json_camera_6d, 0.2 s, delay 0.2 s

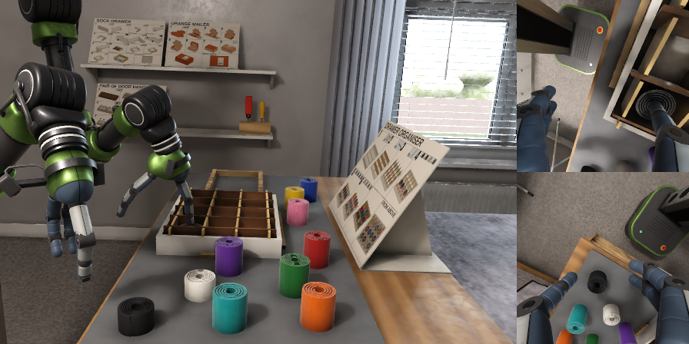R -260 120 634, -4 97 24, -61 -22 77, 73, tips 0 -45 146, 12 44 146, -12 44 146. L -221 94 976, -27 95 18, 94 21 28, 126, tips 0 76 145, 12 -74 147, -12 -74 146. Base. Camera 415, 4 -97 -24
{"right": {"position": [-0.260, 0.120, 0.634], "rotation": [-0.794, 0.115, -0.597, -0.606, -0.217, 0.765], "gripper": 0.073, "thumb": [0.000, -0.045, 0.146], "index": [0.012, 0.044, 0.146], "middle": [-0.012, 0.044, 0.146]}, "left": {"position": [-0.221, 0.094, 0.976], "rotation": [-0.228, -0.239, 0.944, 0.936, 0.212, 0.280], "gripper": 0.126, "thumb": [0.000, 0.076, 0.145], "index": [0.012, -0.074, 0.147], "middle": [-0.012, -0.074, 0.146]}, "base": [0.000, 0.000, 0.000]}

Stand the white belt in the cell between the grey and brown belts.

{"right": {"position": [-0.214, 0.113, 0.671], "rotation": [-0.769, 0.130, -0.625, -0.638, -0.212, 0.740], "gripper": 0.073, "thumb": [0.000, -0.045, 0.145], "index": [0.012, 0.045, 0.146], "middle": [-0.012, 0.045, 0.146]}, "left": {"position": [-0.213, 0.051, 0.988], "rotation": [-0.245, -0.251, 0.936, 0.928, 0.217, 0.301], "gripper": 0.097, "thumb": [0.000, 0.056, 0.146], "index": [0.012, -0.056, 0.147], "middle": [-0.012, -0.055, 0.147]}, "base": [0.000, 0.000, 0.000]}
